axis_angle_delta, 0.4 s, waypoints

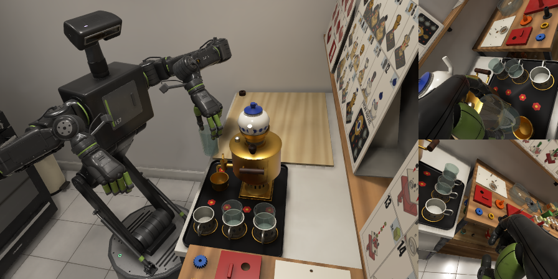R 392 -301 256, 0 0 -100, 100 0 0, 8, tips 17 31 106, 18 64 108, 7 43 74, -10 41 66, -22 39 60. L 462 40 271, -1 2 -100, -95 30 1, 58, tips 15 -10 125, 24 -83 125, 7 -83 125, -10 -43 55, -22 -42 51. Base. Camera 1006 -639 827, -52 65 -56, 82 56 -12

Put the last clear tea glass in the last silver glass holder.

right position: 0.0 0.0 0.0; gripper: 0.8; thumb: -0.1 0.0 0.1; index: 0.0 0.0 0.0; middle: 0.0 0.0 0.0; ring: 0.0 0.0 0.0; little: 0.0 0.0 0.0
left position: 5.3 -13.5 0.5; rotation: -0.08 -0.05 -1.00 4.5; gripper: 4.3; thumb: 0.0 -1.5 -0.1; index: -0.2 0.8 0.0; middle: 0.0 0.7 -0.1; ring: 0.0 0.0 0.0; little: 0.1 0.0 0.0
